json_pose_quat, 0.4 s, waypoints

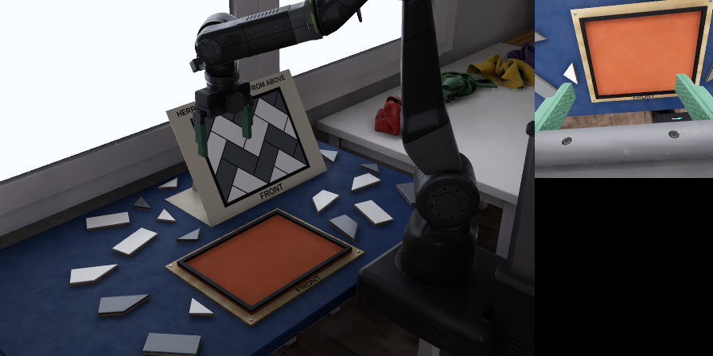R 452 218 296, 0 0 -100, 0 -100 0, 110. Base. Camera -539 1052 903, 64 -61 -47, -70 -72 -1
{"arm": {"position": [0.452, 0.218, 0.296], "rotation": [0.001, 1.000, 0.000, -0.001], "gripper": 0.110}, "base": [0.000, 0.000, 0.000]}

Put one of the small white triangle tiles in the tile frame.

{"arm": {"position": [0.534, 0.222, 0.273], "rotation": [0.014, 0.981, -0.184, 0.058]}}
